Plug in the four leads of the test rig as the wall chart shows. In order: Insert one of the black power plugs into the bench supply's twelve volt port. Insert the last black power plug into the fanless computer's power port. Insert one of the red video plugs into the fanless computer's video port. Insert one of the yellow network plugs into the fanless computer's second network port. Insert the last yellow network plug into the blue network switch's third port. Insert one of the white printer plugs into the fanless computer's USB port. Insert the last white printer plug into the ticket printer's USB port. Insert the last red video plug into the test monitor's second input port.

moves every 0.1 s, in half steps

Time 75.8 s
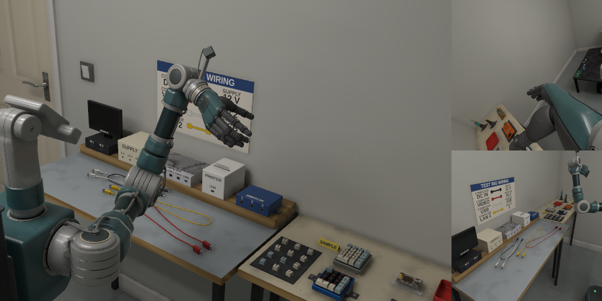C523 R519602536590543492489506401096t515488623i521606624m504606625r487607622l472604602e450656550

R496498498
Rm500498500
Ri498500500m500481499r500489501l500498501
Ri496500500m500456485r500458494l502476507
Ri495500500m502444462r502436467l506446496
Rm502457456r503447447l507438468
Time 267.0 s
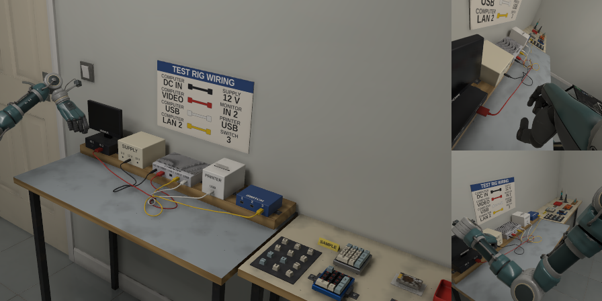C523 R363684710509599508577498436015t518526606i517568608m506543574r490540566l479539559e291667660

R501496486t499497500i500503500e490496503
R504492470t499492501i499509500e476496502
R508488447t498487505i498514505e464498500
R513484429502500498500t498485512i498516513e458498499
R522482412t499485515i499514516e467502492
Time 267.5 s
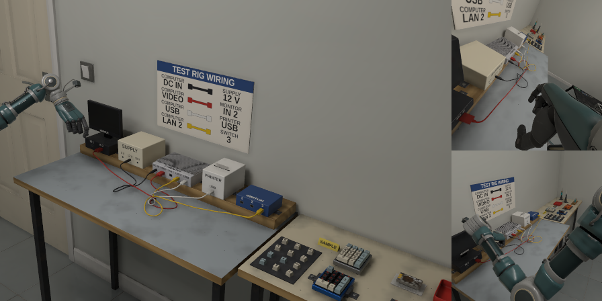C523 R365681698509599509577499436038t516511615i515585617m506543574r490540566l479539559e284666660

R531482404t500482513i500515512e493512482
R543488403500500498500t502481506i500515504
R554492406502500498500t501485501i500514499
R556492408502500498500t499491499
R556492408502502498500
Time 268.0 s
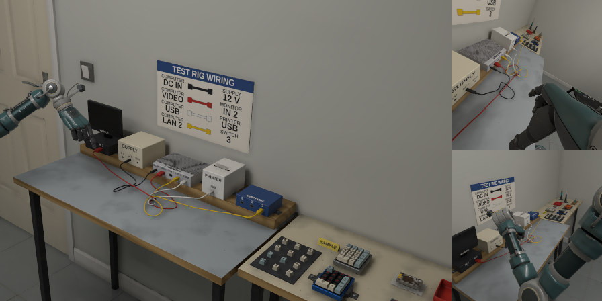C523 R378679673510599510577499436071t516488623i515605624m506543574r490540566l479539559e286671654

R558492408502502496500e544518475
R558492410e548516475
R552494418502500498500e547512479
R543494429
R530496448
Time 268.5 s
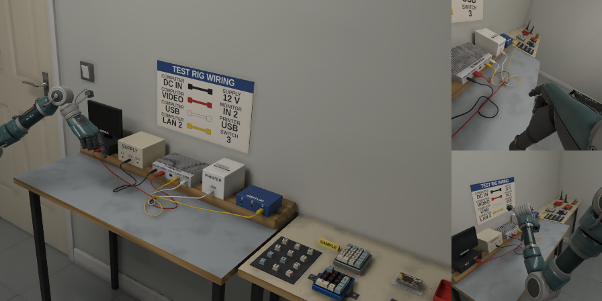C523 R391677654512599512577499436072t515488623i515605623m506543574r490540566l479539559e297674648

R520496467500500498500
R509498483
hold
hold
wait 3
R498500500
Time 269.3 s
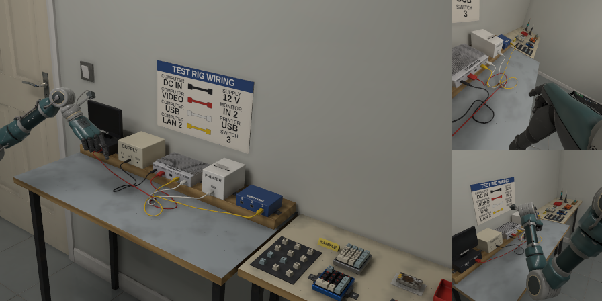C523 R394677650513598512577498436072t515488623i515605623m506543574r490540566l479539559e300675647

hold
hold
hold
hold
hold
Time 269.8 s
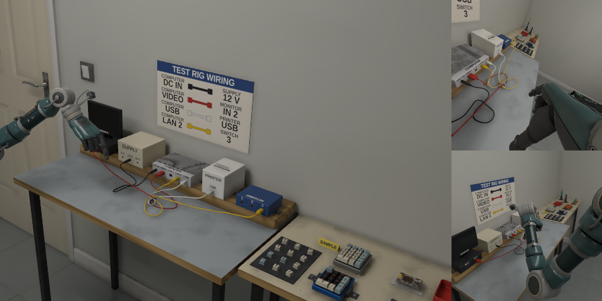C523 R394677650513599512577498436072t515488623i515605623m506543574r490540566l479539559e299675647

hold
hold
hold
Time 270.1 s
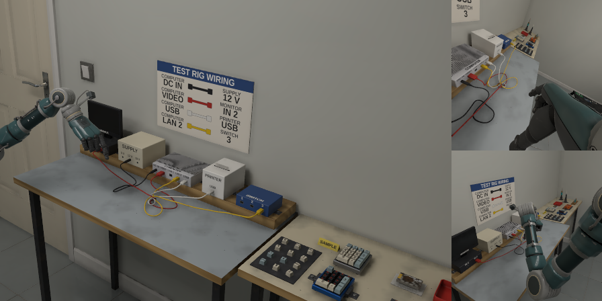C523 R394677650513599512577498436072t515488623i515605623m506543574r490540566l479539559e299675647

hold
hold
hold
hold
hold
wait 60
done
